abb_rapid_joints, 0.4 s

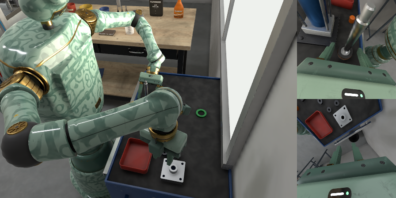R joints 118 47 -107 81 -112 115 102, 518 -324 242, 0 0 -100, 95 -32 0, 32. L joints 69 57 -93 114 125 -44 130, 361 96 37, -8 -79 -61, -100 8 1, 70. Torso joints 417. Base. Camera 575 -636 795, -19 68 -71, 97 22 -5
T_ROB_R: MoveAbsJ [118.1,47.2,-107.2,81.1,-112.1,114.7,102.3], vmax, fine, tool0;
T_ROB_R: g_MoveTo 32.4;
T_ROB_L: MoveAbsJ [68.5,56.7,-92.5,114.4,125.0,-43.9,129.6], vmax, fine, tool0;
T_ROB_L: g_MoveTo 70.0;
Set_torso [416.6];
Set_base [0.0,0.0,0.0];

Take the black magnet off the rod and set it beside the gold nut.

T_ROB_L: MoveAbsJ [68.6,56.7,-92.6,114.4,124.4,-43.6,129.7], vmax, fine, tool0;
T_ROB_L: g_MoveTo 35.0;
Set_base [0.0,0.1,0.0];
